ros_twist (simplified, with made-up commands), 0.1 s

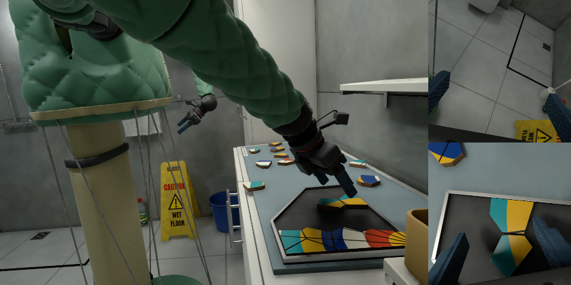R 664 -295 65, 48 25 -84, 45 -89 0, 75. L 63 432 123, -82 -14 -55, -29 94 20, 110. Camera 514 -878 305, -20 96 -20, 98 18 -11

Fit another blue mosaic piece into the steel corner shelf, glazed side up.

right_twist: {linear: {x: 0.126, y: 0.113, z: 0.014}, angular: {x: -0.06, y: 0.10, z: -0.84}}
right_gripper: {position: 0.075}
left_twist: {linear: {x: 0.010, y: 0.005, z: -0.003}, angular: {x: 0.00, y: 0.00, z: 0.00}}
left_gripper: {position: 0.110}
